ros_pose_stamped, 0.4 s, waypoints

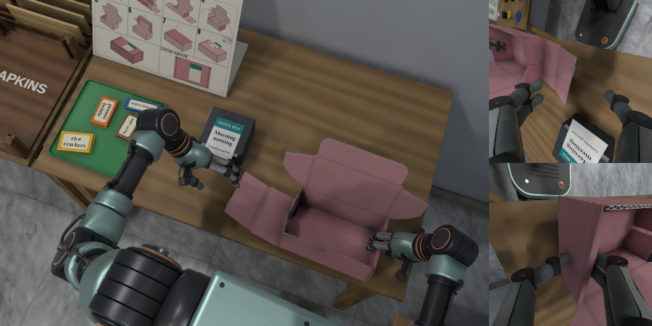R 417 -103 70, -1 43 -90, -1 90 43, 4, tips 0 -10 141, 12 12 145, -12 12 145. L 397 311 123, -3 -57 -82, -30 79 -54, 94, tips 0 61 146, 12 -50 147, -12 -50 147. Base. Camera 59 91 1279, 33 15 -93, 41 -91 0
right_pose: {position: {x: 0.4174, y: -0.1033, z: 0.0702}, orientation: {x: 0.007, y: -0.975, z: -0.222, w: 0.001}}
right_gripper: {position: 0.0042}
right_thumb: {thumb_x: 0.0000, thumb_y: -0.0097, thumb_z: 0.1410}
right_index: {index_x: 0.0115, index_y: 0.0116, index_z: 0.1446}
right_middle: {middle_x: -0.0115, middle_y: 0.0116, middle_z: 0.1448}
left_pose: {position: {x: 0.3966, y: 0.3112, z: 0.1231}, orientation: {x: 0.141, y: -0.943, z: 0.295, w: 0.060}}
left_gripper: {position: 0.0937}
left_thumb: {thumb_x: 0.0000, thumb_y: 0.0610, thumb_z: 0.1460}
left_index: {index_x: 0.0115, index_y: -0.0497, index_z: 0.1465}
left_middle: {middle_x: -0.0115, middle_y: -0.0499, middle_z: 0.1467}
base: {forward: 0.0000, left: 0.0000, turn_left: 0.000}

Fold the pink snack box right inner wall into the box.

right_pose: {position: {x: 0.4171, y: -0.1037, z: 0.0616}, orientation: {x: 0.006, y: -0.975, z: -0.221, w: 0.001}}
right_gripper: {position: 0.0000}
right_thumb: {thumb_x: 0.0000, thumb_y: 0.0100, thumb_z: 0.1303}
right_index: {index_x: 0.0115, index_y: -0.0081, index_z: 0.1352}
right_middle: {middle_x: -0.0115, middle_y: -0.0083, middle_z: 0.1353}
left_pose: {position: {x: 0.4081, y: 0.3225, z: 0.0769}, orientation: {x: 0.008, y: -0.968, z: 0.251, w: -0.001}}
left_gripper: {position: 0.0623}
left_thumb: {thumb_x: 0.0000, thumb_y: 0.0460, thumb_z: 0.1455}
left_index: {index_x: 0.0115, index_y: -0.0307, index_z: 0.1466}
left_middle: {middle_x: -0.0115, middle_y: -0.0312, middle_z: 0.1467}
base: {forward: -0.0002, left: 0.0000, turn_left: 0.000}
